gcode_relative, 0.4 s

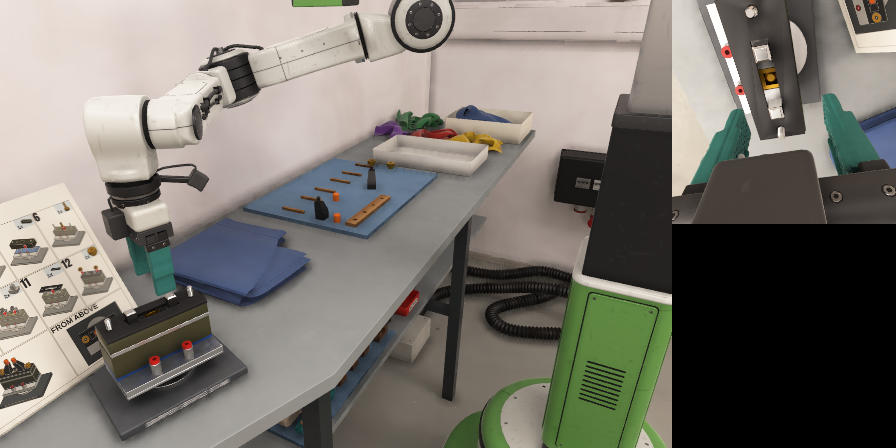R 525 531 1027, 0 -1 -100, 95 -32 0, 65. Base. Camera -36 934 1397, 47 -78 -42, -86 -50 -3

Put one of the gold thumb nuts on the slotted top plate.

G91 G1 X25.9 Y-91.0 Z2.0 A0.2 B-0.2 C1.0 S42.4
